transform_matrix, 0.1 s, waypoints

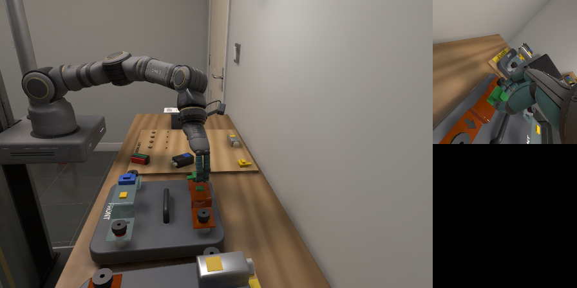R 529 -398 123, 0 1 -100, 6 -100 -1, 23, tips 13 21 104, 20 57 105, 5 57 105. Base. Camera 479 -910 424, 15 90 -40, 99 -14 5
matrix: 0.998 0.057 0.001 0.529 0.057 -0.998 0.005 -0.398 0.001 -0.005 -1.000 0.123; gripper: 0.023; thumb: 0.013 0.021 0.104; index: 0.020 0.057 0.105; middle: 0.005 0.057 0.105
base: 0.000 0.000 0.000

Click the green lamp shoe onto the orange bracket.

matrix: 1.000 0.025 -0.002 0.529 0.025 -1.000 -0.002 -0.400 -0.002 0.002 -1.000 0.122; gripper: 0.009; thumb: 0.013 0.035 0.100; index: 0.019 0.050 0.103; middle: 0.005 0.050 0.103
base: 0.000 0.001 0.000
